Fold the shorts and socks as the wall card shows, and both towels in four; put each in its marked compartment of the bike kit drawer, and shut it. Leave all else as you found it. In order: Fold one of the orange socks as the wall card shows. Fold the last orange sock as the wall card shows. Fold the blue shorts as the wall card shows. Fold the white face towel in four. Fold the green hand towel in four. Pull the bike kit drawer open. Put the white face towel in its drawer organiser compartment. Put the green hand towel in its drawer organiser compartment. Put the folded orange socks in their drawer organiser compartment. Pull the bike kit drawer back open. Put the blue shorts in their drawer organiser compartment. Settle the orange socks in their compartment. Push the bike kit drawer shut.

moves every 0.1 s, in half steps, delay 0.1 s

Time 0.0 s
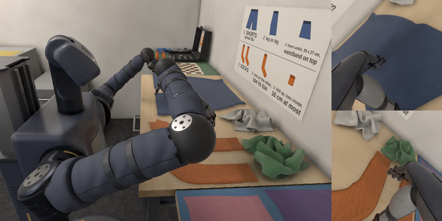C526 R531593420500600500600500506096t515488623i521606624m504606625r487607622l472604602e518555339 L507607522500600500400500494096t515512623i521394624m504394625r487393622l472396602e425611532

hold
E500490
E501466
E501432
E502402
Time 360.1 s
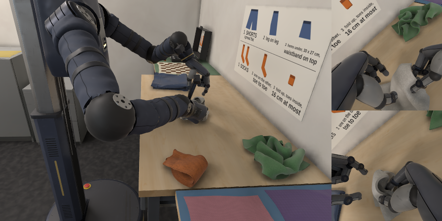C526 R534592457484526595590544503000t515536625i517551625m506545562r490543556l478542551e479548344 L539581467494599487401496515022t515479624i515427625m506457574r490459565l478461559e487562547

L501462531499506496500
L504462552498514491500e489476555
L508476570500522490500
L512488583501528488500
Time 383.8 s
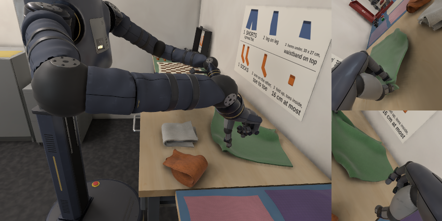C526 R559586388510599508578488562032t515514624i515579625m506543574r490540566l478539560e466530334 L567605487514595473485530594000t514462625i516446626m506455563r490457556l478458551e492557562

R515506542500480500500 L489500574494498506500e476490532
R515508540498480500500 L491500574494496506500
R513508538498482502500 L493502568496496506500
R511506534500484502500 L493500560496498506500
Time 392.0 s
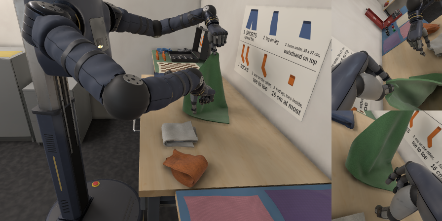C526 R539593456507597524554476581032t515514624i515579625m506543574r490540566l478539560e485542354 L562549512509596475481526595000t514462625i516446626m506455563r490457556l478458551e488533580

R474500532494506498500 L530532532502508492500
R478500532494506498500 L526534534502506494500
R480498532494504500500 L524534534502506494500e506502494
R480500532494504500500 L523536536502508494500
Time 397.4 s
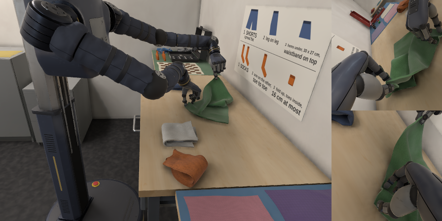C526 R537614511500600500581500558016t515525624i515568625m506543575r490540566l479539560e495558418 L574588543517595475501525597000t514462625i516446626m506455563r490457556l478458551e493544571

R502504500t500505500i500496500
R502504500t500505500i500495500
R502506500t500505500i500495500
R502506500t501506500i501495500
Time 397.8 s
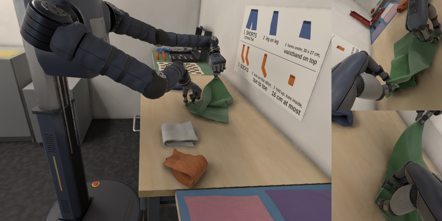C526 R537614511500600500581500558010t515529625i515564625m506543575r490540566l479539560e495558419 L574589543517595475501525597000t514462625i516446626m506455563r490457556l478458551e493544571

Rt501506500i501494500
Rt501506500i501494500
Rt500507500i500494500
R500506498t500508499i501492499
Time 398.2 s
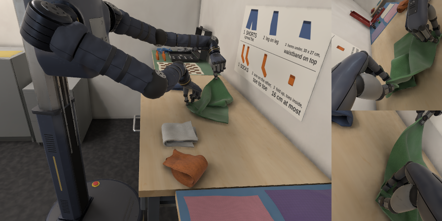C526 R537614511500600500581500558003t515533625i516559626m506543575r490540566l479539560e495558419 L574588543517595475501525597000t514462625i516446626m506455563r490457556l478458551e493544571

Rt500503499i501492499
Ri501492499
Rt500511497i501491497m500500499
Rt501523493i503481492m500500497r500500497l500500498
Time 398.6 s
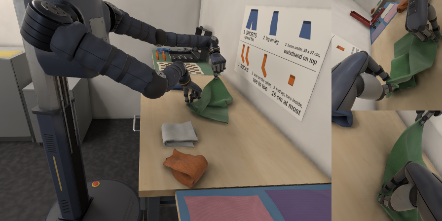C526 R537614512500600500581500558000t516535625i516555626m506543575r490540566l479539560e495558419 L574589543517595475501526597000t514462625i516446626m506455563r490457556l478458551e493544571

Rt503533486i506472485
Rt503533484i506469483m500500497r500500497l501500497
Rm500500497r500500497
Rm500500497l501501497
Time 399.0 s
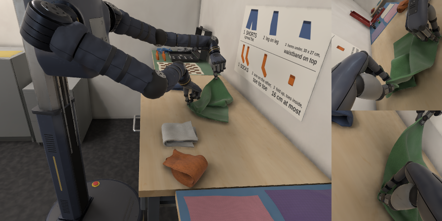C526 R537614511500600500581500558000t516540625i516555626m506543571r490540563l479539557e495558419 L574588543517595475501525597000t514462625i516446626m506455563r490457556l478458551e493544571

Rt503531485m500500497r500500497
Ri506468483m500500497r500500497l500500498 L500500500
R500494494500496498500m500500497l500500498 L498496500
R502478486502492498500m500500497r500501497l500500498 L494490502
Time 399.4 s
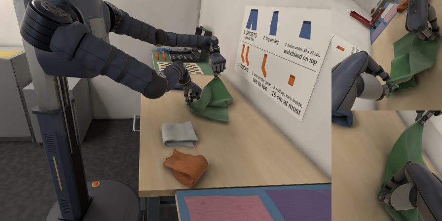C526 R537614511500600500581499559000t516540625i516556626m507543567r490540560l479540554e495558419 L574588543517595475501525597000t514462625i516446626m506455563r490457556l478458551e493544571

R504456476506486496500m500500497l500501498 L486482502498500504500
R502438470508480492500r500501498l500501498 L478474500498498506500e478486524
R500432468508478492500m500501498r500501499 L474468498498498506500e476486526
R502432468508478492500r500501499l500501499 L470466500498498506500
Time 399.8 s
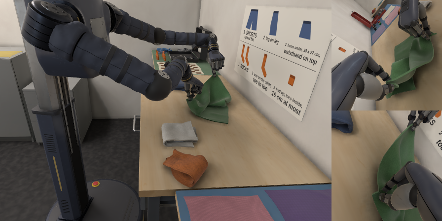C526 R538603506505600505573493568000t516540625i516555626m507544564r490541557l478541552e498555410 L571584543515595474500526596000t514462625i516446626m506455563r490457556l478458551e490542574

R502432468508478494500m500501499e515466440 L468468500498496506500
R501432466508478494500r499501499e515462442 L468466498498496504500
R499432464508476494500 L464462497498496506500
R495432462508476496500 L458460495496496506500
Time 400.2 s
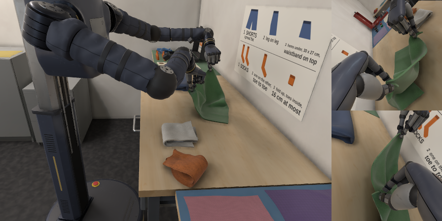C526 R538589499509599512560485578000t516540625i516555626m507545563r490542556l478542551e501548397 L564577543512596473496527596000t514462625i516446626m506455563r490457556l478458551e484540581

R493430460506476498500 L454456491496494506500
R489430460506476498500 L450454491496494506500
R485432462508478496500 L448452491496494506500
R483434462508478496500 L444452491496494506500
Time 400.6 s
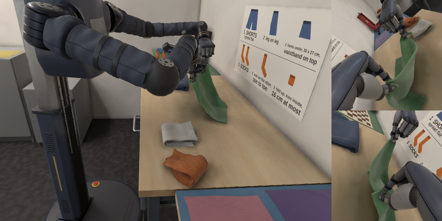C526 R536573491509598518545479587000t517540625i516555626m507545563r489543556l478542551e502541385 L553567542509595472491529595000t514462625i516446626m506455563r490457556l478458551e475536588

R481438464508476498500 L442454489496494506500
R480440470508476498500 L442454489496494506500
R478444476506480498500 L442458491496496506500
R476448480506484498500e496474476 L442460493496496504500
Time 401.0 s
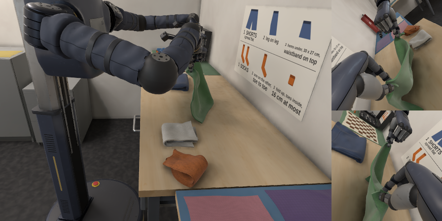C526 R531558484508596526527472592000t517540625i516555626m507545563r489543556l478542551e500534373 L539556539506595470484531594000t514462625i516446626m506455563r490457556l478458551e460525595

R472454482504486500500 L440462491496496500500
R468454484504488500500 L438462491498496500500
R464456485504490500500 L436462491498496500500
R460458485504490500500 L436464491496496500500e434428501
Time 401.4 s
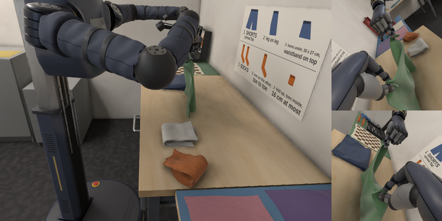C526 R525549481507595530519469593000t517540625i516555626m507545563r489543556l478542551e499531370 L527548538507595469482532593000t514462625i516446626m506455563r490457556l478458551e450514598

R460462489504488500500 L438466491496496500500e432440497
R462468493504490500500 L444470493498496500500e438448493
R468478494504492500500 L454478495
R476486496502494500500 L466484495498498500500
